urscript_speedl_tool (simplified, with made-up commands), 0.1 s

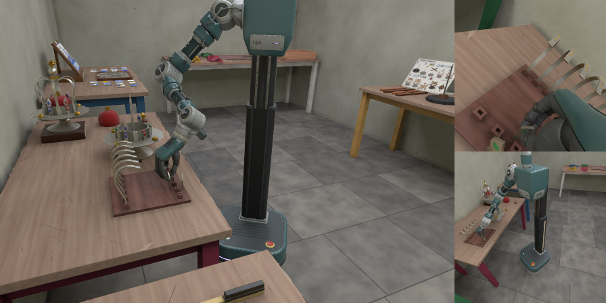R -195 519 951, -1 100 -1, -83 -1 -56, 0, tips 15 39 124, 23 55 125, 6 54 125, -9 40 63, -21 39 57. Base. Camera 1308, 1 40 92, 100 -3 0

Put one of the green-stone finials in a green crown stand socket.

speedl(in_tool([-0.002, -0.001, -0.065, 0.00, 0.00, 0.00]), a=5)
rq_move(255)
set_thumb([-0.007, -0.011, 0.009])
set_index([0.000, 0.000, 0.000])
set_middle([0.000, 0.000, 0.000])
set_ring([0.000, 0.000, 0.000])
set_little([-0.003, 0.000, -0.010])
set_base([0.000, 0.000, 0.00])
